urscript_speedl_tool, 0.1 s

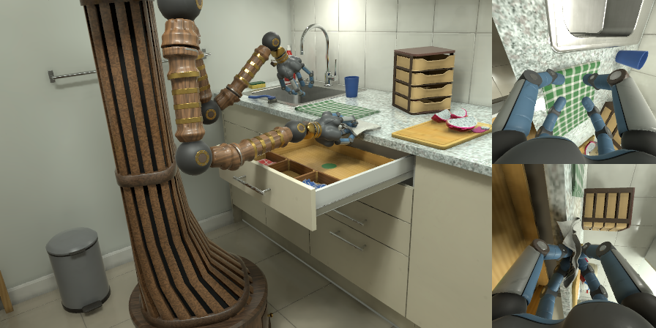R 372 487 1593, 84 17 52, 48 -70 -53, 10, tips 0 -17 174, 12 1 172, 2 13 173, -13 -2 172. L 233 399 2003, 49 82 30, 12 -40 91, 55, tips 0 37 179, 37 0 179, 0 -38 179, -38 0 179. Base. Camera 1413, -3 35 93, 100 8 0

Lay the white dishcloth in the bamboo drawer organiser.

speedl(in_tool([-0.001, 0.001, 0.008, 0.00, 0.00, 0.00]), a=5) # right
rq_move(255) # right
set_thumb([0.000, 0.000, 0.000]) # right
set_index([0.000, 0.000, 0.000]) # right
set_middle([0.000, 0.000, 0.000]) # right
set_ring([0.000, 0.000, 0.000]) # right
speedl(in_tool([0.000, 0.000, 0.000, 0.00, 0.00, 0.00]), a=5) # left
rq_move(183) # left
set_thumb([0.000, 0.000, 0.000]) # left
set_index([0.000, 0.000, 0.000]) # left
set_middle([0.000, 0.000, 0.000]) # left
set_ring([0.000, 0.000, 0.000]) # left
set_base([0.000, 0.000, 0.00])
